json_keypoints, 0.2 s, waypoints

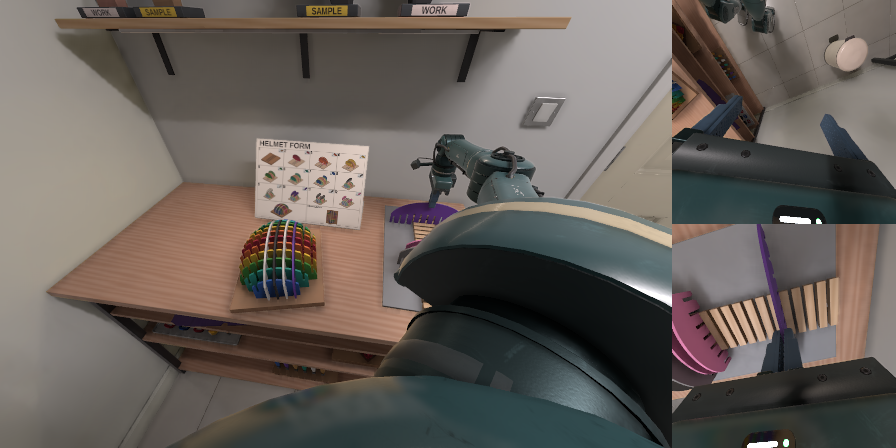R 322 -765 114, 1 -3 -100, 57 -82 3, 3. L 271 330 458, 1 0 -100, 0 100 0, 110. Base. Head -45 41. Camera 89 -60 586, 54 -54 -65, -71 -71 0
{"right": {"points": [320.4, -761.6, 234.3, 315.0, -755.9, 114.0, 328.2, -774.8, 114.7]}, "left": {"points": [269.7, 330.2, 578.0, 270.5, 395.4, 458.1, 270.6, 265.4, 457.9]}, "base": [0.0, 0.0, 0.000], "head": [-0.784, 0.707]}

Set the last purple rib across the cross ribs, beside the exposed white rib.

{"right": {"points": [321.3, -761.2, 250.3, 317.2, -757.1, 130.0, 328.7, -773.5, 130.7]}, "left": {"points": [269.8, 330.1, 578.0, 270.6, 395.4, 458.1, 270.7, 265.4, 457.9]}, "base": [0.1, 0.0, 0.000]}
